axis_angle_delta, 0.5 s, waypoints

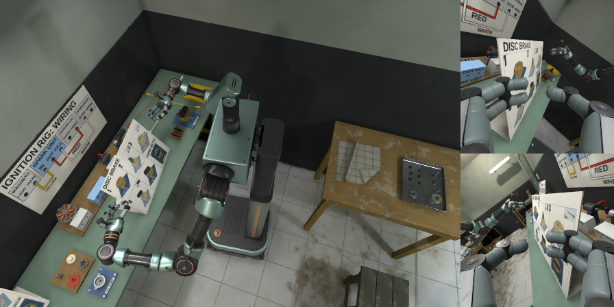R 517 -200 254, 22 97 -13, 84 -25 -48, 23, tips 0 -21 130, 12 19 131, -12 19 131. L 514 284 254, 23 -96 -13, -83 -27 49, 23, tips 0 21 129, 12 -20 130, -12 -20 130. Base. Camera -82 636 1433, 11 -51 -85, -98 -19 -1

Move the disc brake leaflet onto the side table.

right position: 4.1 1.3 -9.9; rotation: -0.70 0.69 -0.21 0.1; gripper: 2.3; thumb: 0.0 0.0 0.0; index: 0.0 0.0 0.0; middle: 0.0 0.0 0.0
left position: 3.8 -2.1 -9.8; rotation: 0.93 0.36 0.03 0.1; gripper: 2.3; thumb: 0.0 0.0 -0.1; index: 0.0 0.0 0.0; middle: 0.0 0.0 0.0
base: 0.0 0.0 0.0
